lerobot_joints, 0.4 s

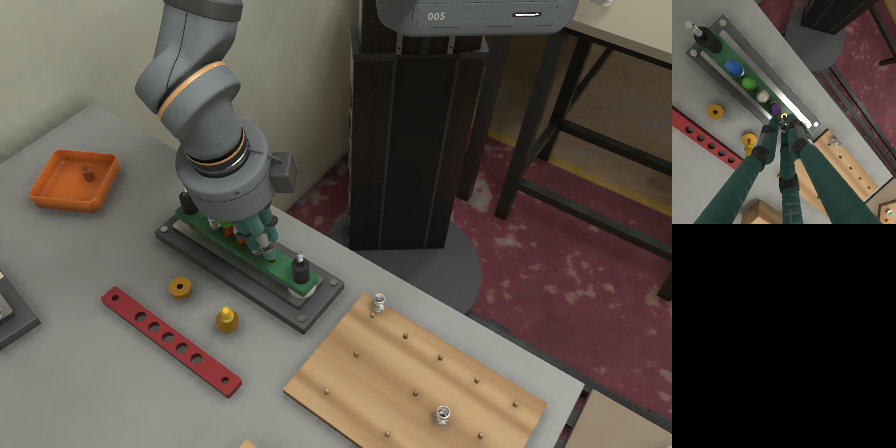R joints 40 -6 45 105 -11 48 -100, 441 -273 100, -16 13 -98, -77 60 21, 15. Torso joints 840. Base. Camera 940 -192 737, -64 2 -77, 3 100 0
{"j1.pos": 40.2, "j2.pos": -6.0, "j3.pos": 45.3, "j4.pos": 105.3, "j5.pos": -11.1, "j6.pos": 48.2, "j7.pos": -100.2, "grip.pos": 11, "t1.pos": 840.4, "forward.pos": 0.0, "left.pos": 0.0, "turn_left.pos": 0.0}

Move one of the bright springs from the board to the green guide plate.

{"j1.pos": 40.0, "j2.pos": -5.9, "j3.pos": 47.4, "j4.pos": 106.1, "j5.pos": -10.0, "j6.pos": 44.9, "j7.pos": -99.3, "grip.pos": 9, "t1.pos": 840.4, "forward.pos": 0.1, "left.pos": 0.1, "turn_left.pos": 0.0}
